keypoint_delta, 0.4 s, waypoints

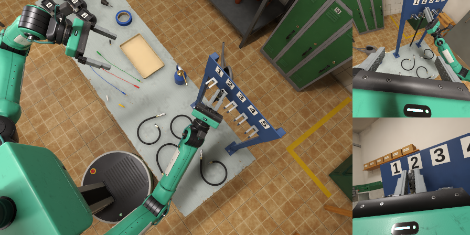R 166 732 262, 44 -56 70, 85 3 -52, 15. L -216 623 372, 85 52 -11, -6 -11 -99, 110. Camera 1288, 0 97 23, 100 0 0

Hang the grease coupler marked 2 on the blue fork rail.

R499506501513500492488499507 L499500500501500499501499499
